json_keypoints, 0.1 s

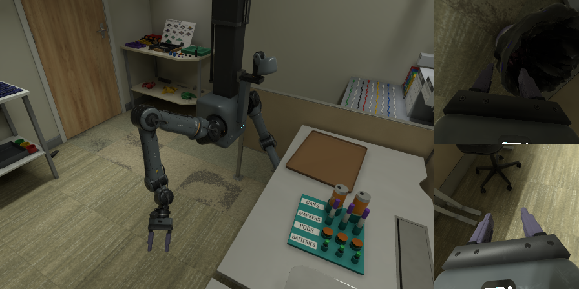R 104 -708 623, 37 -67 -65, -87 -49 0, 60. L 453 74 316, 28 14 -95, 85 42 31, 55. Base. Camera 607 -1161 1581, -40 73 -56, 86 51 4
{"right": {"points": [59.1, -627.5, 700.7, 138.5, -688.2, 623.2, 69.0, -726.9, 623.2]}, "left": {"points": [419.5, 57.1, 430.3, 485.3, 89.9, 328.2, 421.1, 58.2, 304.5]}, "base": [0.0, 0.0, 0.000]}

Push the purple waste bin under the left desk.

{"right": {"points": [59.2, -627.8, 700.9, 138.5, -688.5, 623.4, 69.0, -727.3, 623.5]}, "left": {"points": [390.7, 47.2, 453.8, 458.0, 80.0, 352.6, 394.0, 48.6, 328.0]}, "base": [0.0, -0.1, 0.000]}
